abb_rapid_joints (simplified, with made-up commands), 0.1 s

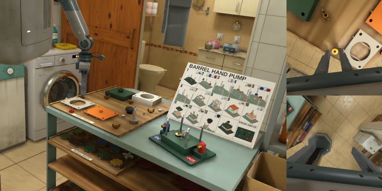R joints 124 58 -98 126 -63 97 -112, 436 -287 496, 0 0 -100, 0 -100 0, 128. L joints 63 113 -128 108 -102 27 8, 84 680 44, 0 -1 -100, 17 -99 1, 31. Torso joints 906. Camera 411 -687 530, -1 95 -32, 99 5 11
T_ROB_R: MoveAbsJ [124.2,58.3,-97.8,125.7,-62.9,96.9,-112.1], v10, fine, tool0;
T_ROB_R: g_MoveTo 128.0;
T_ROB_L: MoveAbsJ [63.3,112.7,-128.3,107.6,-102.2,26.7,7.8], v10, fine, tool0;
T_ROB_L: g_MoveTo 30.6;
Set_torso [906.4];

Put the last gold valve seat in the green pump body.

T_ROB_R: MoveAbsJ [124.3,58.3,-97.8,125.8,-62.9,96.9,-112.0], v10, fine, tool0;
T_ROB_L: MoveAbsJ [63.5,112.5,-128.8,107.8,-103.9,26.8,9.6], v20, fine, tool0;
